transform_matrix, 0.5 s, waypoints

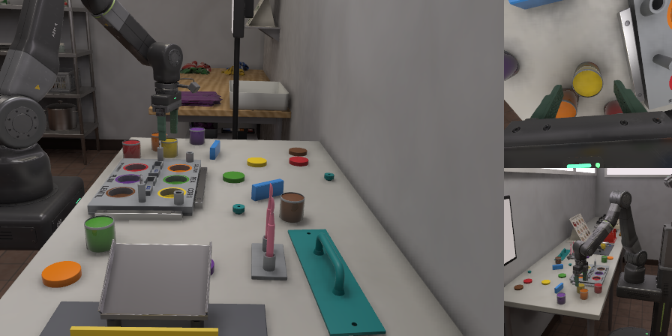R 376 284 934, 0 0 -100, -25 -97 0, 78. Base. Camera 558 -971 1268, 6 94 -33, 100 -5 4
matrix: 0.968 -0.253 -0.002 0.376 -0.253 -0.968 0.003 0.284 -0.003 -0.002 -1.000 0.934; gripper: 0.078
base: 0.000 0.000 0.000

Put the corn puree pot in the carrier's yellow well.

matrix: 0.968 -0.250 0.003 0.377 -0.250 -0.968 0.001 0.284 0.003 -0.002 -1.000 0.903
